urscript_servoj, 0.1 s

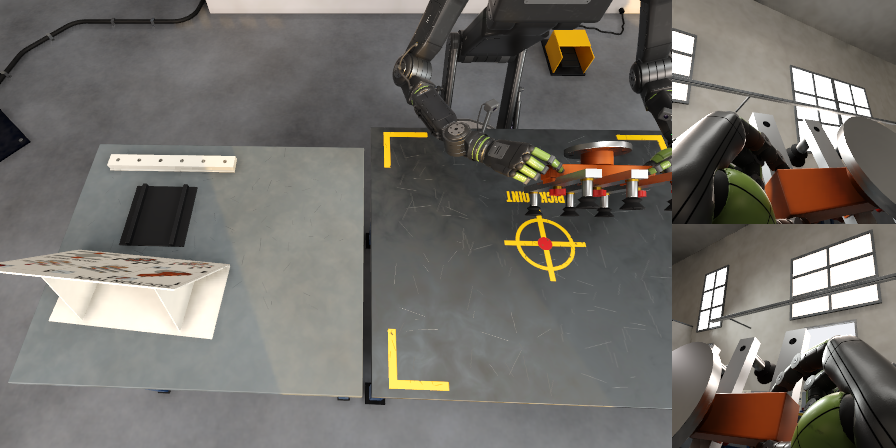R joints 23 24 -22 90 135 -27 -68, 573 -73 247, 40 88 -26, 54 0 84, 24, tips 15 15 125, 22 62 124, 6 45 62, -10 43 56, -22 42 51. L joints 19 21 -9 85 135 -43 -74, 567 127 243, 42 -89 -20, -43 -1 -90, 24, tips 13 -15 124, 16 -63 124, 6 -45 63, -11 -42 56, -22 -41 51. Torso joints 412. Base. Camera 1074 -501 965, -45 -4 -89, -4 100 -3
servoj([0.4005, 0.4226, -0.3801, 1.5669, 2.3585, -0.4758, -1.1822]) # right
rq_move(191) # right
set_thumb([0.015, 0.015, 0.125]) # right
set_index([0.022, 0.062, 0.124]) # right
set_middle([0.006, 0.045, 0.062]) # right
set_ring([-0.010, 0.043, 0.056]) # right
set_little([-0.022, 0.042, 0.051]) # right
servoj([0.3378, 0.3703, -0.1577, 1.4794, 2.3589, -0.7467, -1.2909]) # left
rq_move(192) # left
set_thumb([0.013, -0.015, 0.124]) # left
set_index([0.016, -0.063, 0.124]) # left
set_middle([0.006, -0.045, 0.063]) # left
set_ring([-0.011, -0.042, 0.056]) # left
set_little([-0.022, -0.041, 0.051]) # left
set_torso([0.412])
set_base([0.000, 0.000, 0.0000])

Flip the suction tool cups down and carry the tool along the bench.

servoj([0.4954, 0.5281, -0.5223, 1.5708, 2.3610, -0.3424, -0.9802]) # right
rq_move(231) # right
set_thumb([0.025, 0.060, 0.109]) # right
set_index([0.020, 0.039, 0.114]) # right
set_ring([-0.011, 0.042, 0.056]) # right
servoj([0.3910, 0.4491, -0.2514, 1.5009, 2.3201, -0.6195, -1.1024]) # left
rq_move(231) # left
set_thumb([0.018, -0.058, 0.110]) # left
set_index([0.020, -0.039, 0.114]) # left
set_ring([-0.011, -0.043, 0.056]) # left
set_little([-0.021, -0.041, 0.051]) # left
set_base([0.000, 0.000, -0.0001])
